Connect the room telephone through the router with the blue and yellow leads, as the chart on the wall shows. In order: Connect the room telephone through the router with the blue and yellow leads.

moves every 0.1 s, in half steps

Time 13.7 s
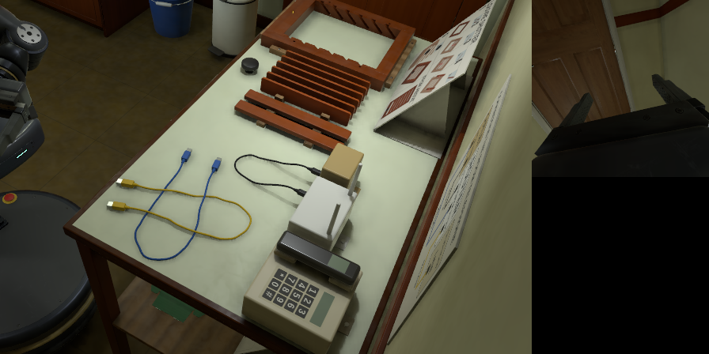C549 R398647383486509401599503486110e341590458

hold
B501503501
B505510502
B509520504
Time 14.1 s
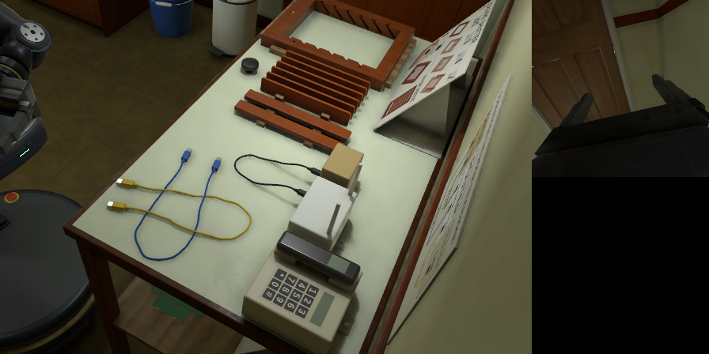C549 R400647385487509401599503487110e343590459

R504500502 B513530506
B517539508
B521547510
B523553511
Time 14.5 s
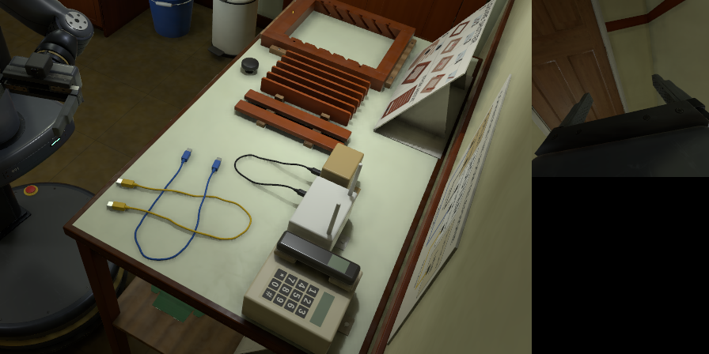C549 R419647398489509401599503490110e358590469

B525557512
B526559513
B526559513
B526560512
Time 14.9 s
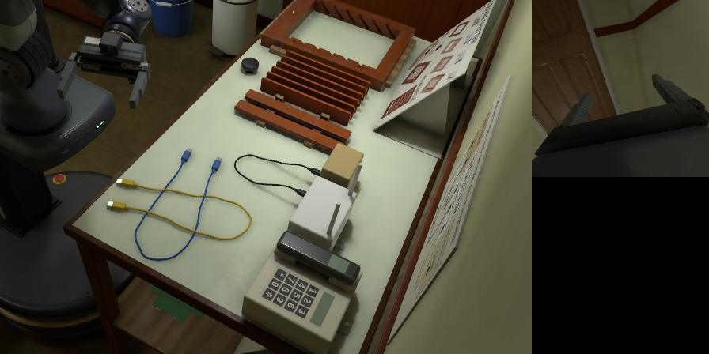C549 R446647418493509401600503493110e381590485

B524556511
B522551511
B519544510
B516536508
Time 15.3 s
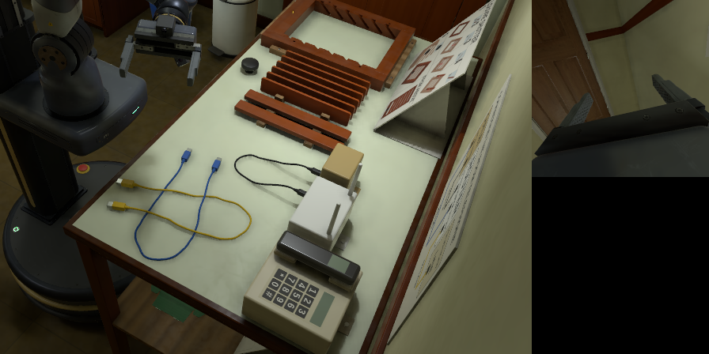C549 R467647434496509400600503496110e401590501

B512527505
B508518503
hold
hold
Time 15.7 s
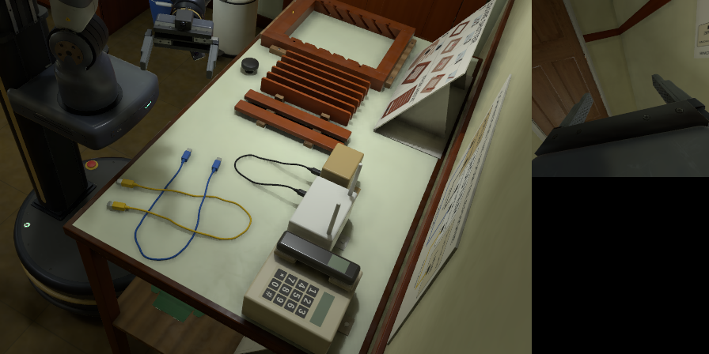C549 R473647439497509400600503497110e409590507

hold
hold
hold
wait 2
R500506500e500506500
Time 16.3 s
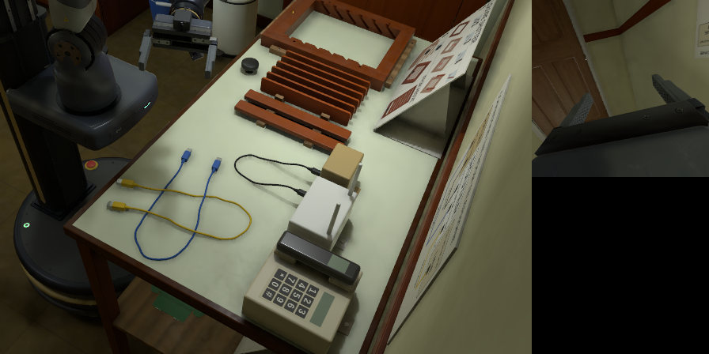C549 R473647439497509400600503497110e408590507

R500520500e500520500
R498534498e498534500
R498544498e502540500
R500550498e508542500
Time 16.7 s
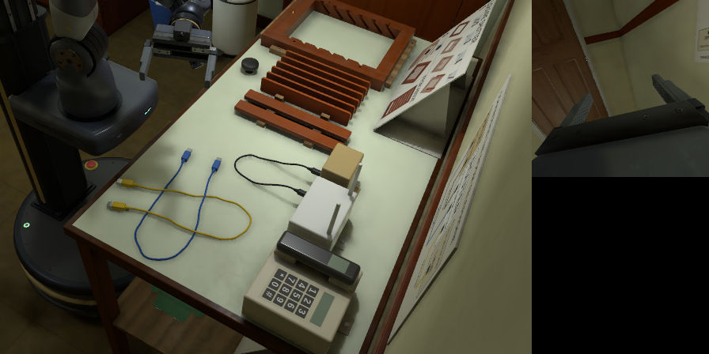C549 R473654439497509400600503497110e409597506

R500550500e506542500
R498542500e500542500
R498542500e500540500
R500540498e500540500
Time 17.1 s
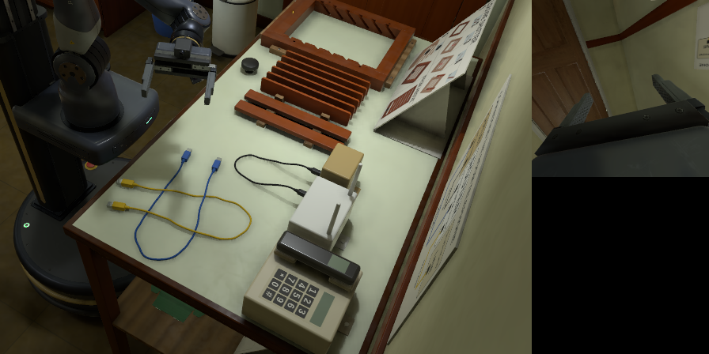C549 R473664439497509400600503497110e410606506

R500540498e500540500
R498538500e498540500
R498536500e498540500
R500536500e498540500
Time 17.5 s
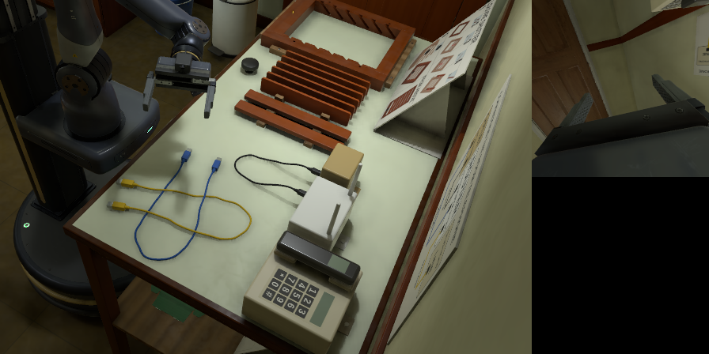C549 R473673439497509400600503497110e410615506

R500530498e492540500
R500516498e490528501
hold
hold
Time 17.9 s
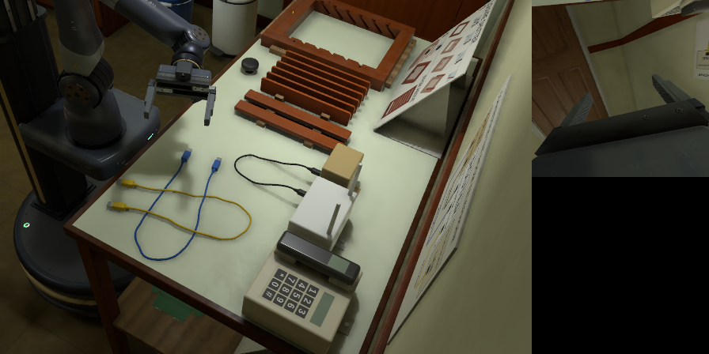C549 R473677439497509400600503497110e408621507

hold
hold
hold
R498500500
R494504496504502498500
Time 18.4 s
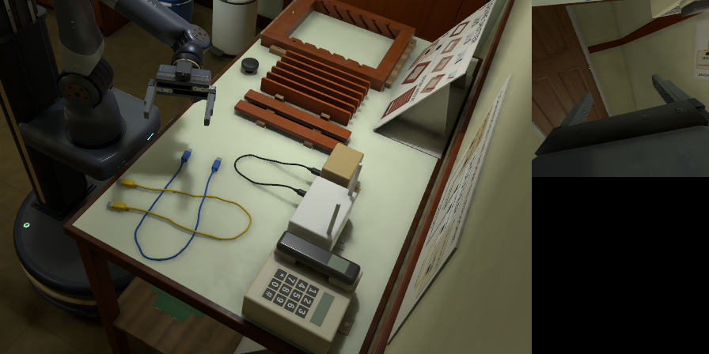C549 R472677439497509400600503497110e408621507

R488510493508506496500
R479516489514512493500
R473520488519516489500
R469526488525520484500
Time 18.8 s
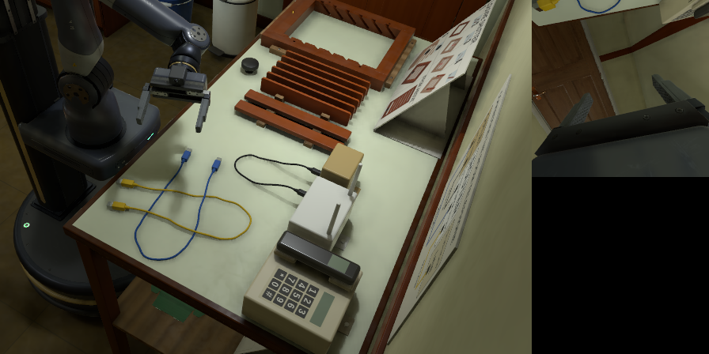C549 R468681437488521403599497488110e407621507

R465532490529522482500
R463536492533524478500
R466540498536526472500
R472538506540528468500
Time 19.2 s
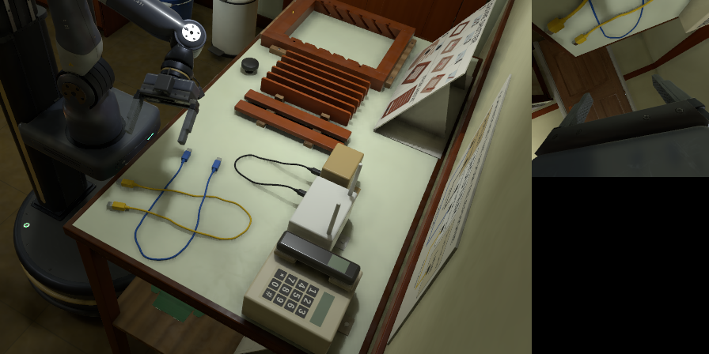C549 R460689436478548415593484467110e404621508

R481538511542528463500
R493536518542528459500
R505532524541528455500
R516528529543528451500
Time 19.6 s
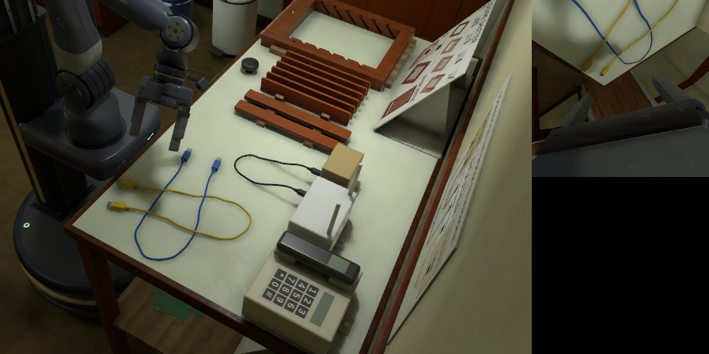C549 R460697440483578440576472441110e400621510

R528524534543526449500
R540520540541524449500
R548516539539524450500
R552508539539524450500
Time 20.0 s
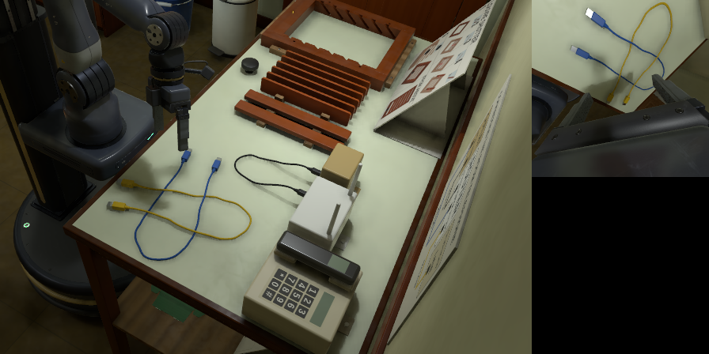C549 R469700449508594468550469419110e398621512

R556502535537524450500
R558494531535524452500
R556486525533524454500
R553480515529524456500
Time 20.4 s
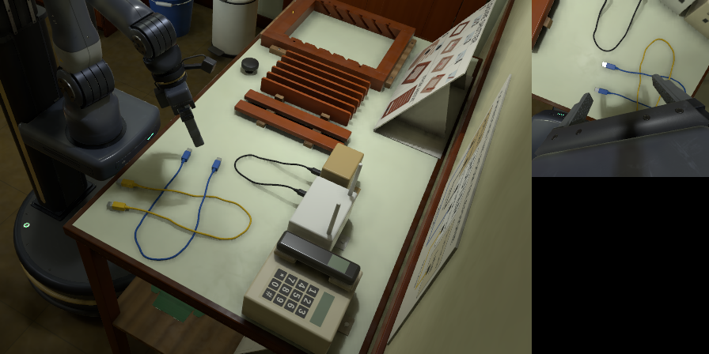C549 R482698455538592488523478405110e398621514

R547476507528524458500
R542472502524524463500
R536470496520522467500
R530470492518520471500
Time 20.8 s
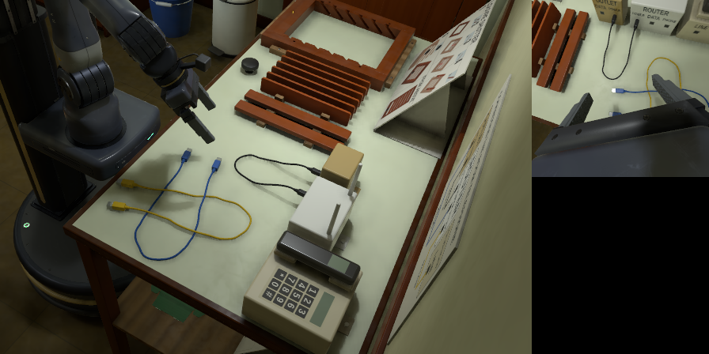C549 R491692454560580494502491400110e398621515

R523472491515516475500
R517478491511512481500
R512484491507510486500
R506490494505508490500
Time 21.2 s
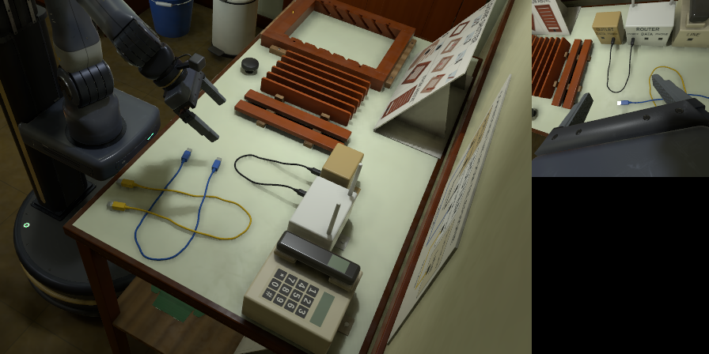C549 R494688452570571494492499400110e399621515

R502496498
hold
hold
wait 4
R500502500500494500500
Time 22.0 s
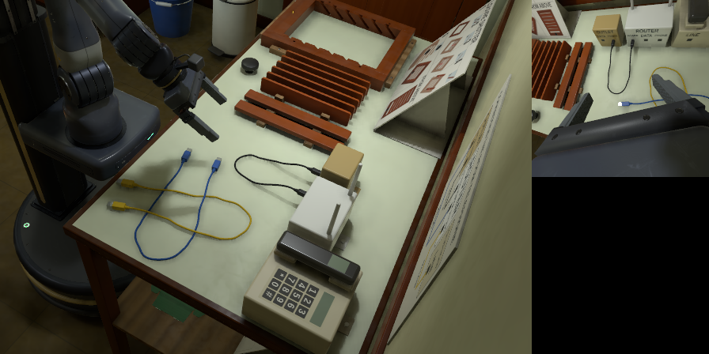C549 R494687452570571494492500400110e399621515

R500506500500488500491
R502514500500482500500
R502520500500474498483
R500524500500466498500
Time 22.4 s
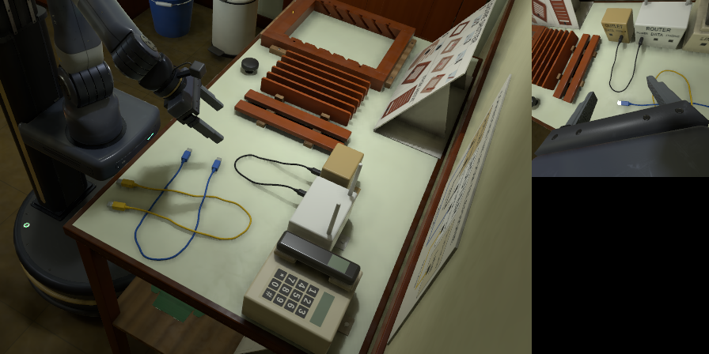C549 R495691453571570506508500400092e403621512

R500528500500462500491
R500530502502462500500
R500528502502462498492
R500526502500462498500
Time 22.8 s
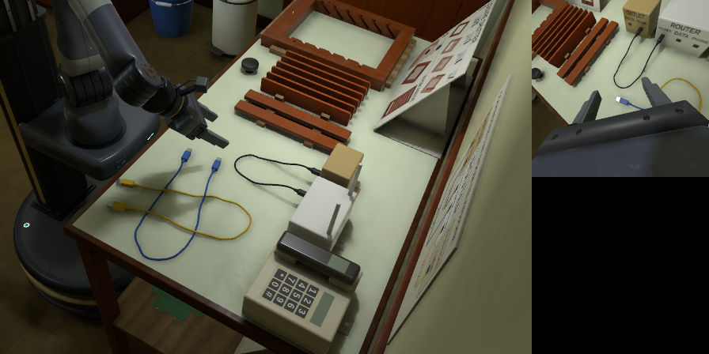C549 R495697453567570526536500407076e411621501

R498528502500462500491
R498530502500462500500
R498528500502464498491
R498528500502462498500
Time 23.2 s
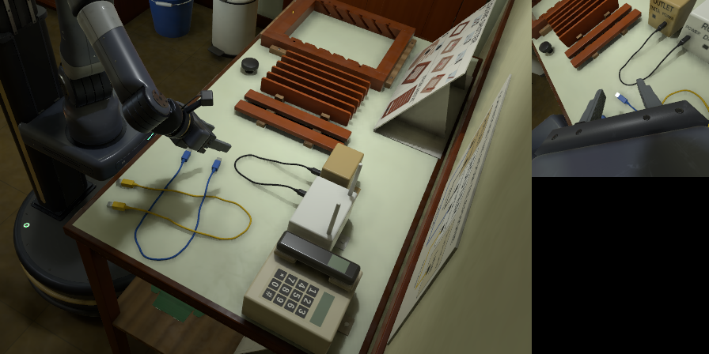C549 R494704453557569544561500421058e418623490

R496528500500462500492
R496528500500462500500
R496528500502464500492
R496528500502464500500
